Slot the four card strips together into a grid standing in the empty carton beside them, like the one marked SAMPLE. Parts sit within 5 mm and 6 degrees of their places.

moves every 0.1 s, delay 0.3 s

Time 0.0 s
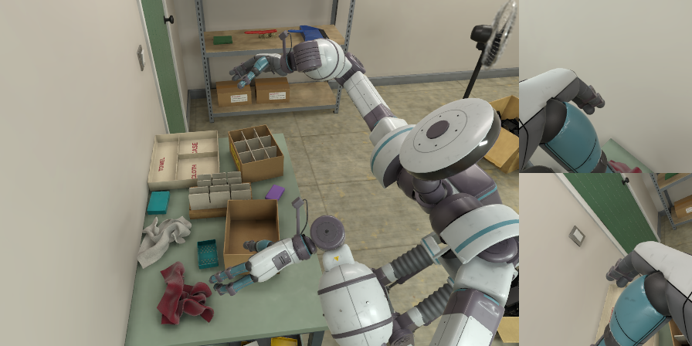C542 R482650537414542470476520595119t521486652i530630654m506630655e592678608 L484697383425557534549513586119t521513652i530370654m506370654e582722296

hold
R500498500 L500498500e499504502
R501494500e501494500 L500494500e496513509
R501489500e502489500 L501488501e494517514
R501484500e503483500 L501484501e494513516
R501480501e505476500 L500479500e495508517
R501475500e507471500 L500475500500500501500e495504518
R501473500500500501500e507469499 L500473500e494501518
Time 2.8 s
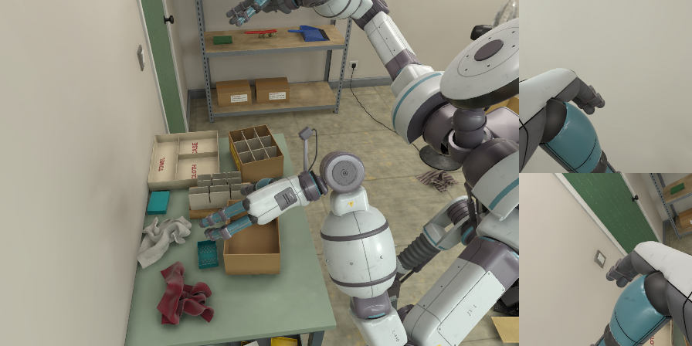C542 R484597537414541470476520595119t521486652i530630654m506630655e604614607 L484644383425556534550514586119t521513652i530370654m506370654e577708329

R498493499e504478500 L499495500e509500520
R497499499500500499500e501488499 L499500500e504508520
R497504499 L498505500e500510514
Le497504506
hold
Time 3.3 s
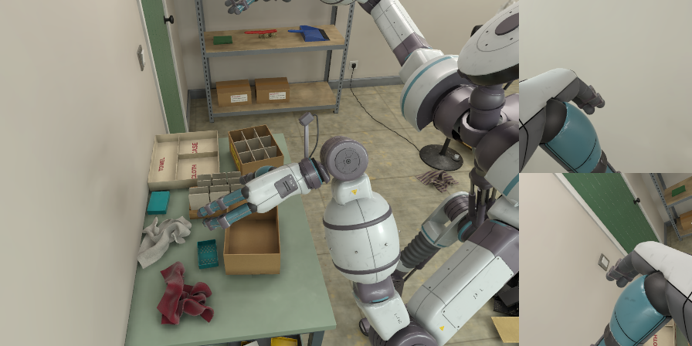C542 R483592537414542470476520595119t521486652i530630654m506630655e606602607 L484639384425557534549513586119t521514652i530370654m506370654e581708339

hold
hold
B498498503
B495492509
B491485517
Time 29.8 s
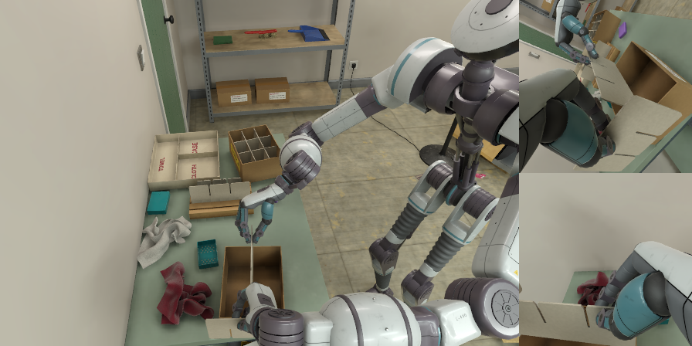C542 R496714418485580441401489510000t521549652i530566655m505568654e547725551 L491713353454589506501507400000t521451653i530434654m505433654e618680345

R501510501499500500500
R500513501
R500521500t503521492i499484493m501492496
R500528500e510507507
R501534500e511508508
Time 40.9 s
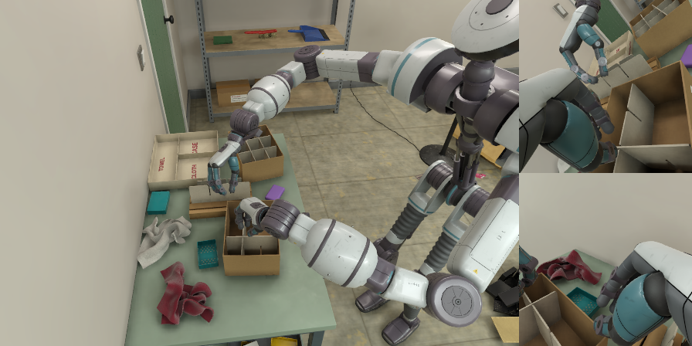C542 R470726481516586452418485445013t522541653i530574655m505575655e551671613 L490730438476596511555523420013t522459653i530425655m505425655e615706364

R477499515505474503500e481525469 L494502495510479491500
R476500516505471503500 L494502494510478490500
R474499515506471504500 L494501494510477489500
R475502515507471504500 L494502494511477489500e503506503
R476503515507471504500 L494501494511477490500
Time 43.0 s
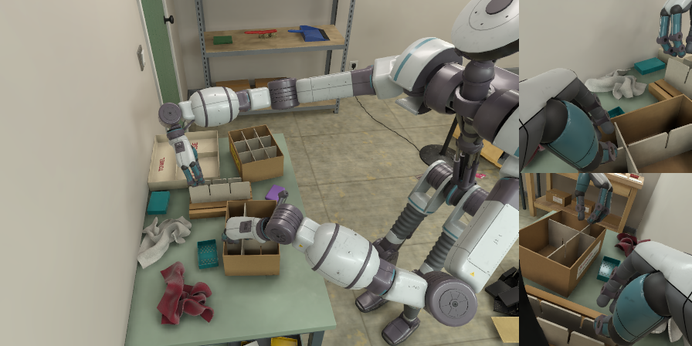C542 R443732500529596501513497401013t522541653i530574655m505575655e523681564 L485735432494592540600507500013t522459653i530425655m505425655e618715370

R500514496 L500515500
R501513494e499502496 L500514500
R501511495 L500511500
R500507497 L500507500
R500504498 L500504500
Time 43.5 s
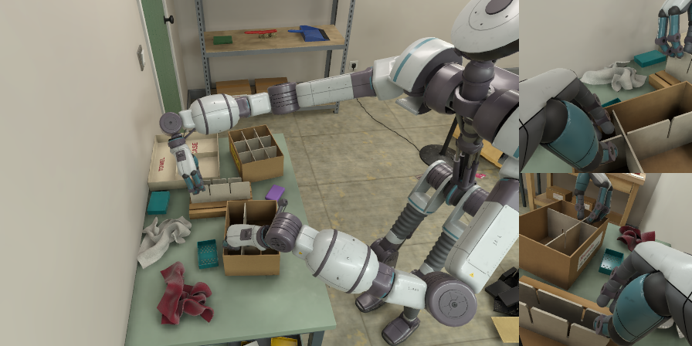C542 R443741498529596501513497401013t522541653i530574655m505575655e523684561 L485743432494592540600507500013t522459653i530425655m505425655e620719372

hold
hold
hold
hold
hold
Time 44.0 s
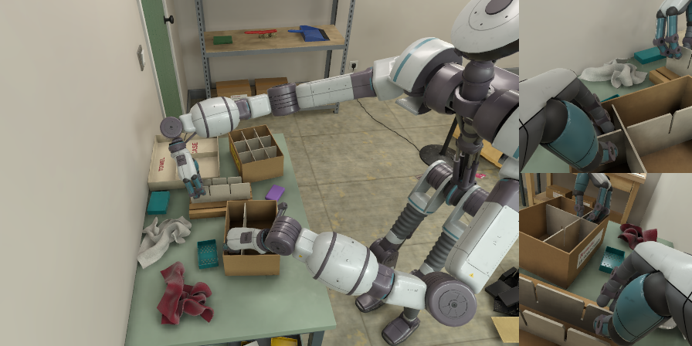C542 R443743497529596501513497401013t522541653i530574655m505575655e523684561 L485745432494592540600507500013t522459653i530425655m505425655e621719372

hold
hold
Rt500501500i500498500m500498500 Lt500497500i500502500m501503500
Rt500504500i500495500m500495500 Lt500494500i500505500m501506500
Rm500495500 Li500505500
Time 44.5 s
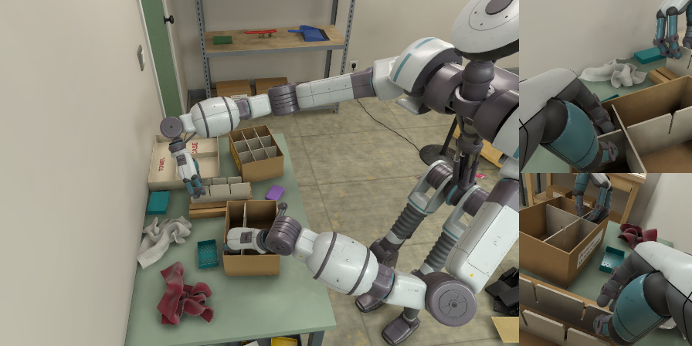C542 R443743497529596501513497401013t522541653i530574655m505575655e523684561 L485745432494592540600507500013t522459653i530425655m505425655e621719372

Rt500504500i500495500m500494500 Lt500495500i500506500m500506500
Rt500504500i500495500m500494500 Lt500495500i500506500m500506500
Ri500495500m500494500 Lt500495500i500506500
Rt500504501 Lt500494498i500503499m500502499
Rt500505498i500497498m501498498 Lt501485494i500508496m500503497
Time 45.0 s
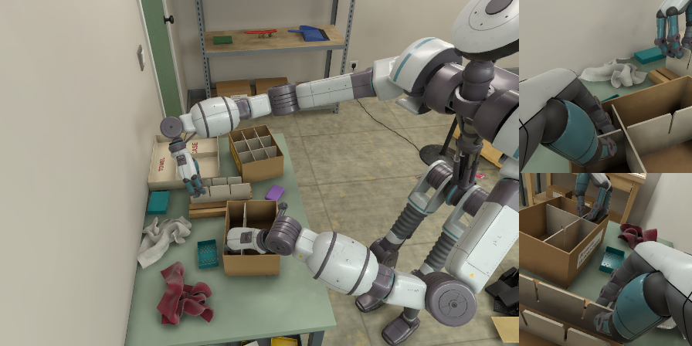C542 R443743497529596501513497401002t522546653i530568655m505568655e523684561 L485745432494592540600507500001t522453654i530432655m506433655e621719372

Rt501514495i499492496m501496497 Lt502477490i499513493m500506495
Rt502522491i499487494m501494496 Lt502477490i499514493
R500499500t502522491i499486494m500493496 L500499501t502477491i499515494m501509496
R500496500i500485494m500492496 L500497500
R500493500 L500494500t503478492
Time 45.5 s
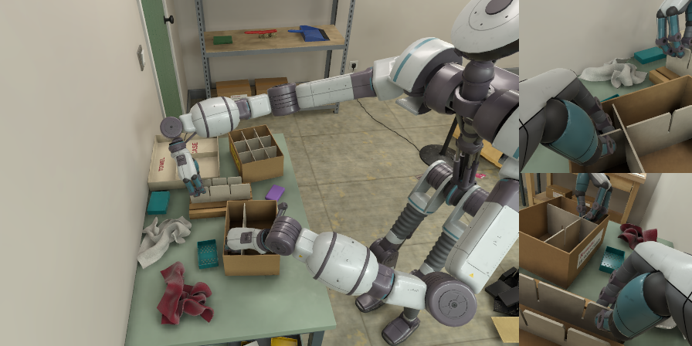C542 R443743497529596501513497401000t522548653i529566654m506566654e523684561 L485746432494592540600507500000t521450653i529433654m506433654e621719372

R500488500 L500489500
R500482500m501493497 L501483500
R500472500 L500471500
R500465500 L500462500e491484491
R500461500 L500457500
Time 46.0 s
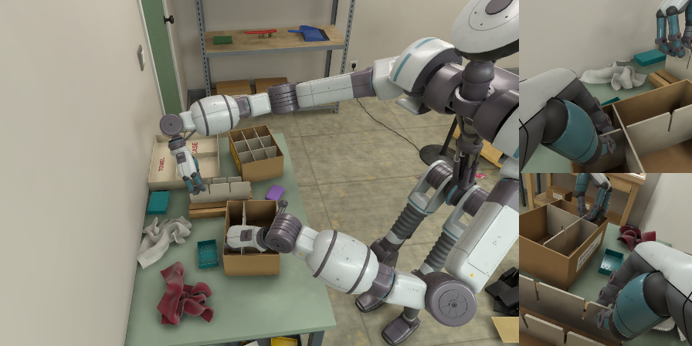C542 R443738497529596501513497401000t522548653i531565654m505566654e523683562 L485741432494592540600507500000t522451653i529433655m507434655e620718371

R500461500 L501459499
R500461499e496484504 L500458500
R500465500e497484504 L499457499
R500474500 L498456500
R500485500 L495456500
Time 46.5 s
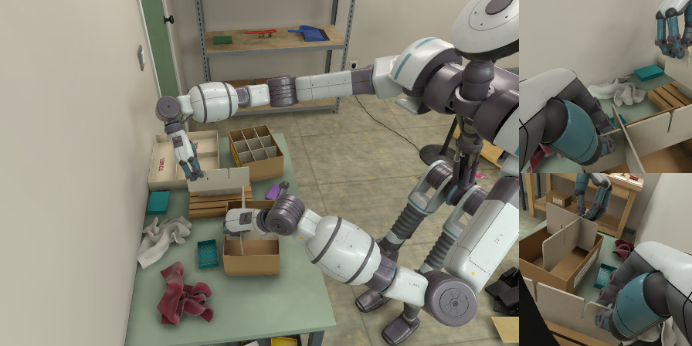C542 R443718497529596501513498401000t522548653i531565654m506566654e522676565 L485720432493592540600507500000t522451653i529433655m507434655e615710368

R500493500 L490454500
L487454500500499500500
L485455501500498500500
L486460500
L490470500
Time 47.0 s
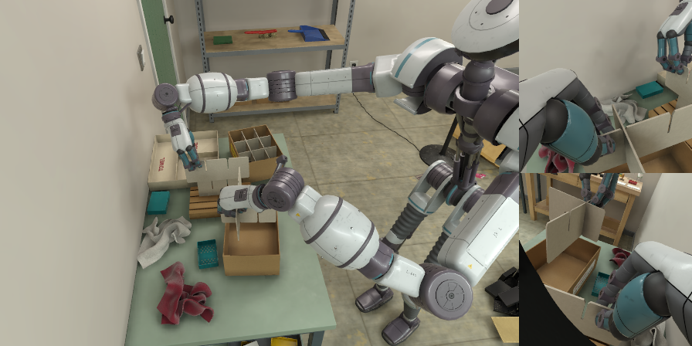C542 R443710497529596501512498401000t522548653i531565654m506566654e521672566 L482696432494592540600507500000t522451653i529433655m507434655e606698367

L494482499500499500500e492486499
R500500499 L497492500
hold
hold
hold
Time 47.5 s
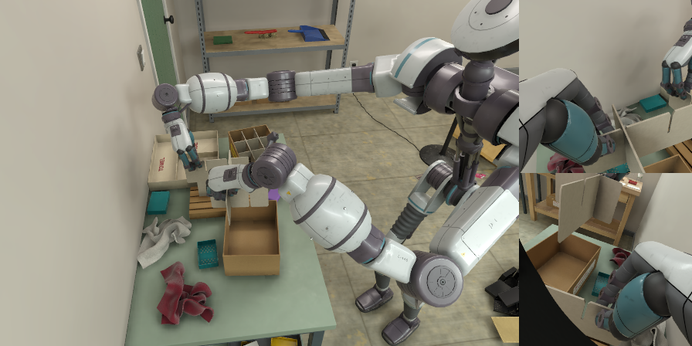C542 R444711497529596501512498401000t522548653i531565654m506566654e521673566 L477682432493592540600507502000t522451653i529433655m507434655e599689368

R505501501500504500500
R511501501500509500500
R521501502500516500500
R529500502499522501500
R535500502499527501500
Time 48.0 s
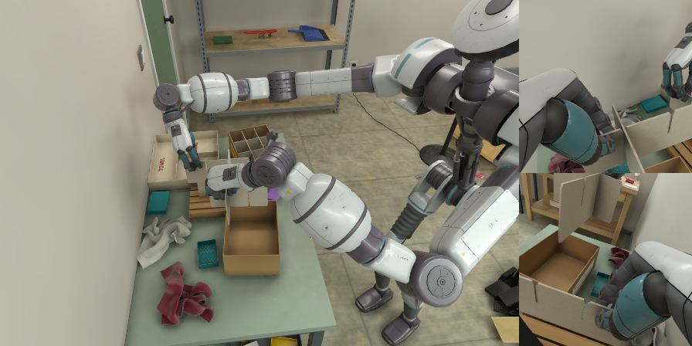C542 R446711497529596500506498400000t522548653i531565654m506566654e523674571 L477682432493591540600507502000t522451653i529433655m507434655e599689368

R537500502498529501500t503522491e541487568
R538501501498529501500
R539501500498529501500
R539502499498529500500
R539502500498528500500
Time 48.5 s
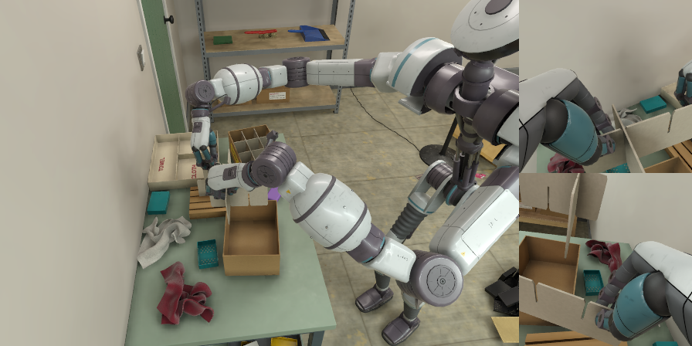C542 R463712498524596487461497408000t522548652i531565654m506566654e542671603 L477682432493591540600507502000t522451653i529433655m507434655e599688368

R536502499498526501500
R534502498498524501500
R532502495498522500500
R530502492499522500500
R528503487499523500500
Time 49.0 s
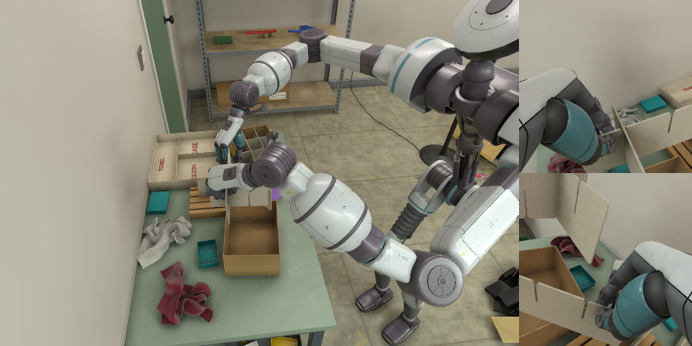C542 R482713497513596476422495438000t522548652i531565654m506566654e557653623 L477682432493591540600507502000t522451653i529433655m507434655e599689368

R528503476499525500500
R526503464500526500500e477544477
R520502453500525500500e463556458
R513500448500522500500e455552445
R508499457500516500500e464544449
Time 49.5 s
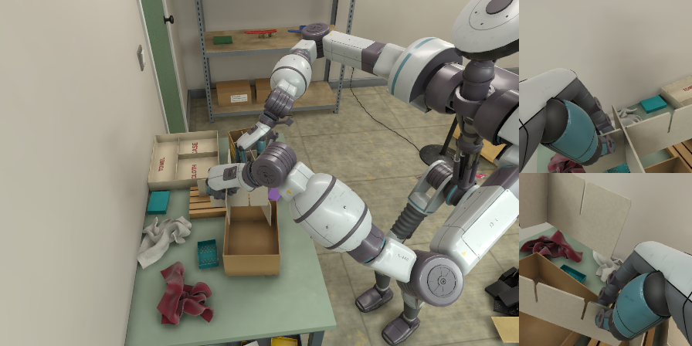C542 R497714487501596470403493477000t522548652i531565654m506566654e556658621 L477682432493591540600507502000t522451653i529433655m507434655e599689368

R505500472501510500500
R503500487
hold
hold
R500500500500500500500
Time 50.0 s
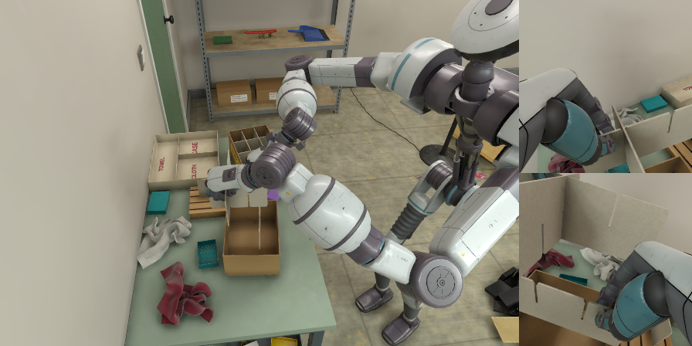C542 R501714469493595470400493502000t522548652i531565654m506566654e542676602 L477682432493591540600507502000t522451653i529433655m507434655e599689368

hold
R500501499
R501503499
R502506500500501500500
R502510500
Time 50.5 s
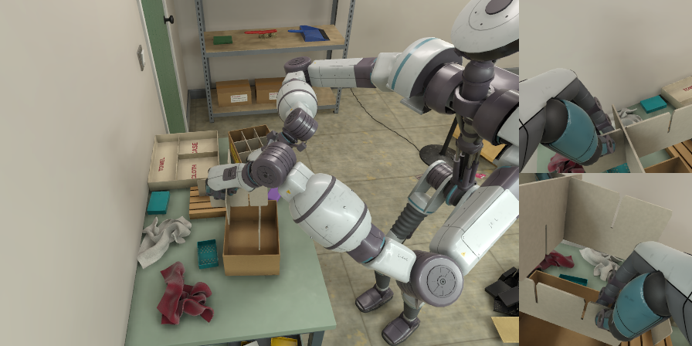C542 R501714469492595471400493502000t522548652i531565654m506566654e541677600 L477682432493591540600507502000t522451653i529433655m507434655e599689368

R502514500 L500502500
R501519500500500501500 L501506500
R500524500 L502512500500500501500
R500530500 L504521500
R500535501 L506529500
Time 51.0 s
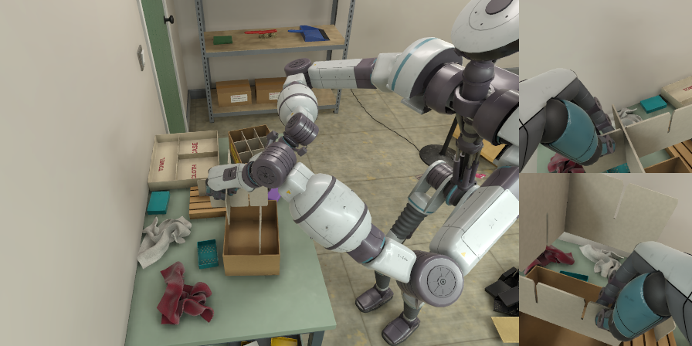C542 R502720469492595471400492503000t522548652i531565654m506566654e542680600 L477683432493591540600507502000t522451653i529433655m507434655e599689368

R500536501e505509501 L506533500501501501500
R500534500 L506534499
R500527500 L506534500
R501521500 L507533501
R500515501 L507529500500500501500
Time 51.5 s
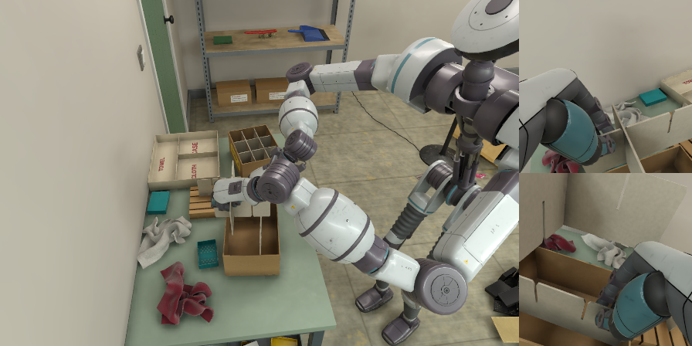C542 R502737469491595471400492503000t522548652i531565654m506566654e545686600 L480698432491591540600509501000t522451653i529433655m507434655e606699368

R500511500 L508526500
R500507500 L509521500
R500504500 L508516500
R500502500 L505511500
L503506500
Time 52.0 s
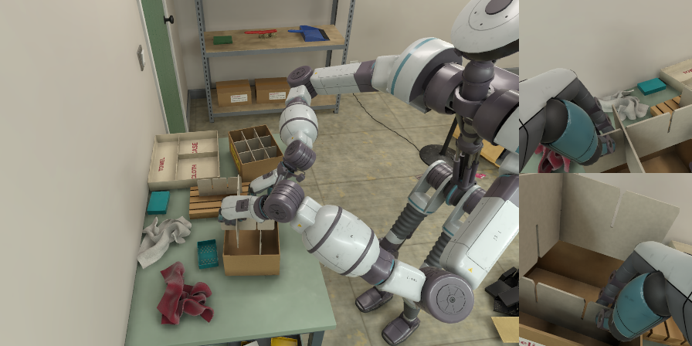C542 R502745469491595471400492503000t522548652i531565654m506566654e546688600 L483712432491591540600510501000t522451653i529433655m507434655e612707368

hold
hold
hold
L500503500
L501506500500499499500
L501509500
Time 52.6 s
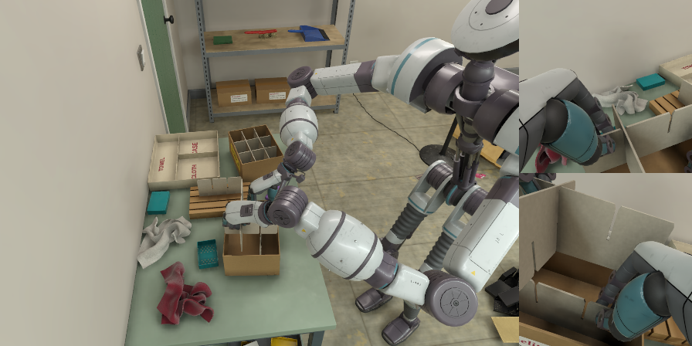C542 R502746469491595471400492503000t522548652i531565654m506566654e546689600 L485716432491591540600510501000t522451653i529433655m507434655e615710367

L500509500e503501499
L500510500
L500509499
Rt504522491 L500511500
L499512500
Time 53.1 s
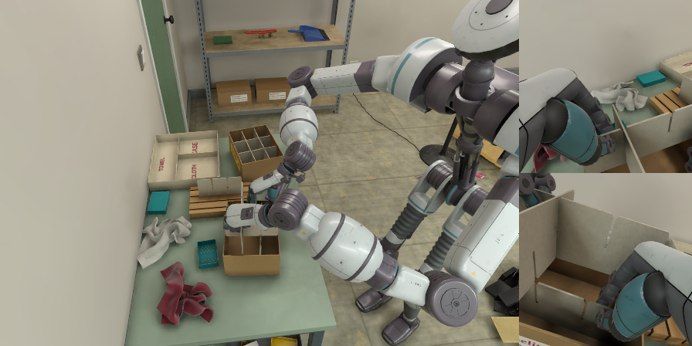C542 R502745469491595471400492503000t522548652i531565654m506566654e546689600 L486720432491591540600509502000t522451653i529433655m507434655e616711367

L499515500
L500517500
R500501500 L500515500
L500512500
L500507500
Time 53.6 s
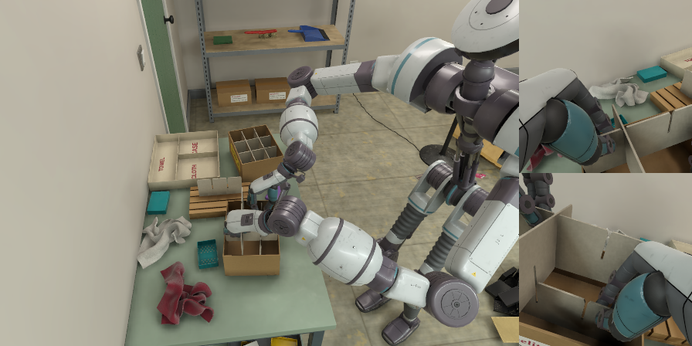C542 R502746469491595471400492503000t522548652i531565654m506566654e546689600 L485727432491591540600509502000t522451653i529433655m507434655e618714369

hold
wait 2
L500502500
L499504500
L499507500
L499508500
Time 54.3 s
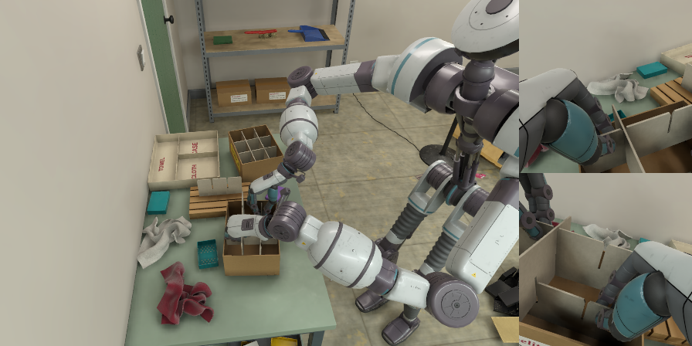C542 R502746469491595471400492503000t522548652i531565654m506566654e546689600 L486730432491591540600509502000t522451653i529433655m507434655e619715369

L500509500501500501500
L500509500
L500513500500501500500
L499516500
L499518500
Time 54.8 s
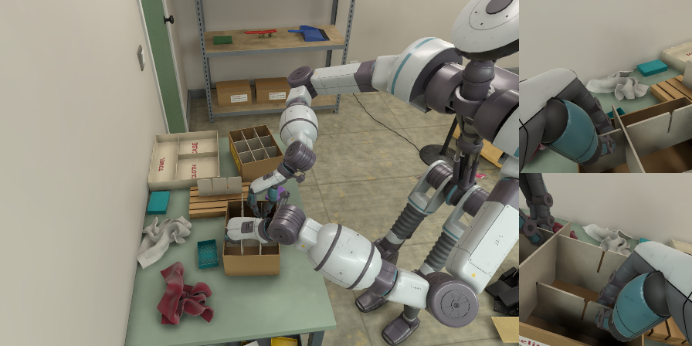C542 R502746469491595471400492503000t522548652i531565654m506566654e546689600 L485734432490591541600509502000t522451653i529433655m507434655e620717370

L500518500
R499501500500499500500 L500515500
R498501500500498500500 L500511500
R497501500500498499500 L500507500
R497501500500498499500 L500505500
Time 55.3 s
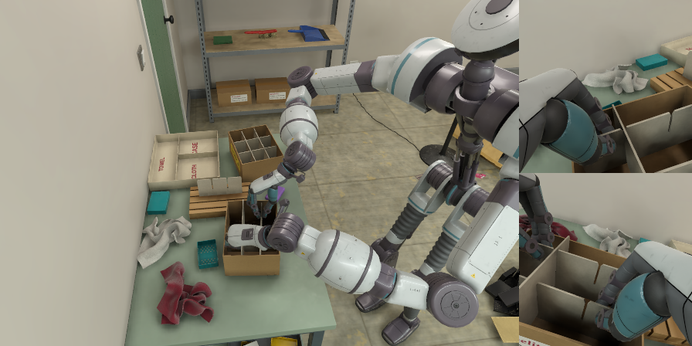C542 R502746469491595471400492503000t522548652i531565654m506566654e546689600 L485743432491591541600509501000t522451653i529433655m507434655e622720372

L500503500
L500502500500501500500
hold
hold
Rt502516494i499489495m501495497 Lt502483494i500512495m500506497
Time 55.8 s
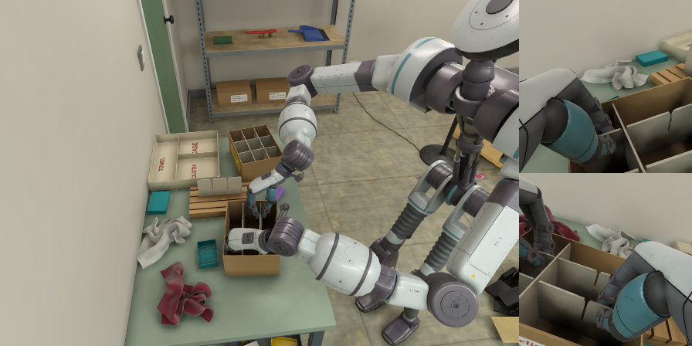C542 R501746469493595471400493500000t523548652i531565654m506565654e546688600 L485746432491591541600509501000t522451653i529433655m507434655e623721372

Rt501506498i499496498m500498499 Lt500494498i500504498m500502499
Rt500499500i500501500m500501500 Lt500501500i500499500m500499500
hold
Ri500501500m500501500 Lt500501500i500499500m500499500
Rt500499500i500501500m500501500 Lt500501500m500499500
Rt500497500i500503500m500503500 Lt500503500i500497500m500497500
Rt500494500i500507500m500507500 Lt500507500i500493500m500492500
Rt499494500m500507500 Lt500508500i500492500m500492500
Rt499497500 Lt500506500i500495500
